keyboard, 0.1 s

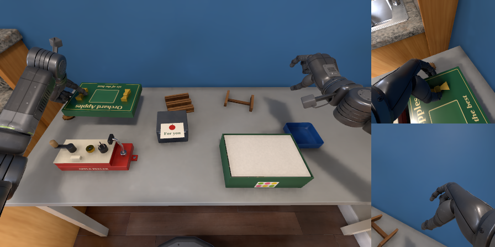R 359 311 504, -8 62 78, -6 -78 62, 46, tips 15 -7 124, 21 68 125, 5 41 64, -10 38 59, -22 37 54. L -436 440 541, 26 87 42, 96 -27 -2, 49, tips 15 -11 124, 23 -74 125, 6 -76 125, -10 -41 57, -21 -40 52. Base. Head 0 46. Camera 572, 0 75 66, 100 0 0

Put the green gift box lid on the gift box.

R> a1 L> a1 f1 x15 B 0 -3 0.0
